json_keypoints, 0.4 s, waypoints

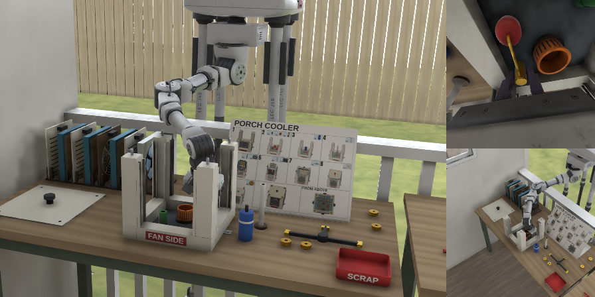R 796 84 43, -28 1 -96, 0 -100 -1, 29. Base. Camera 2147 493 658, -93 -25 -29, -27 96 3
{"arm": {"points": [829.8, 83.3, 158.1, 796.4, 108.9, 43.0, 796.5, 60.0, 42.5]}, "base": [0.0, 0.0, 0.000]}

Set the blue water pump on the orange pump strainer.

{"arm": {"points": [829.7, 83.7, 218.9, 796.3, 109.3, 103.9, 796.4, 60.3, 103.4]}}
